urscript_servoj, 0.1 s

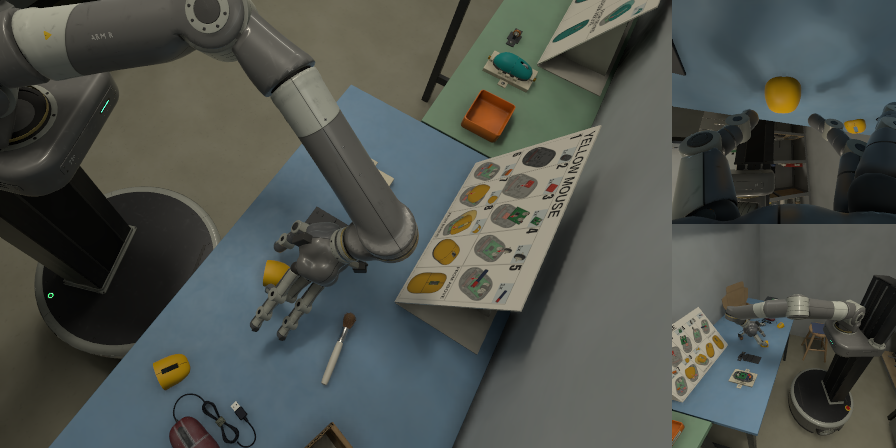R joints -24 74 -55 72 -4 115 16, 555 -89 54, -63 -10 -77, 10 -99 4, 68, tips 0 -48 176, 30 125 157, 0 44 178, -30 124 157. Torso joints 747. Camera 660 -358 861, -2 44 -90, 97 22 9
servoj([-0.4206, 1.2829, -0.9628, 1.2638, -0.0780, 2.0140, 0.2733])
rq_move(140)
set_thumb([0.000, -0.048, 0.176])
set_index([0.030, 0.125, 0.157])
set_middle([0.000, 0.044, 0.178])
set_ring([-0.030, 0.124, 0.157])
set_torso([0.747])

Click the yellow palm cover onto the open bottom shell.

servoj([-0.4128, 1.3097, -0.9534, 1.2551, -0.0487, 1.9905, 0.2923])
set_thumb([0.000, -0.047, 0.176])
set_middle([0.000, 0.045, 0.178])
set_ring([-0.030, 0.126, 0.157])
